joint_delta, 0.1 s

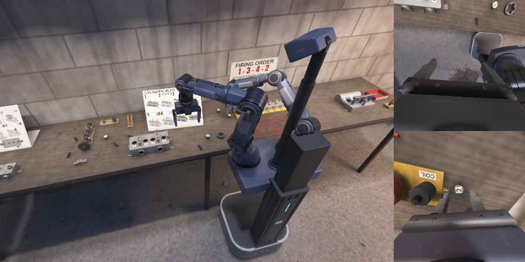R joints -23 67 9 61 -29 65 25, 558 60 72, 0 0 -100, -30 96 0, 50. L joints 36 -23 -9 98 -18 90 -47, 169 464 359, 0 0 -100, 0 -100 0, 110. Torso joints 574. Base. Camera -630 591 1037, 72 -16 -68, -23 -97 -2

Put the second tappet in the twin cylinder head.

R501504496504500489502500 L500500500499500501500500 B500500500
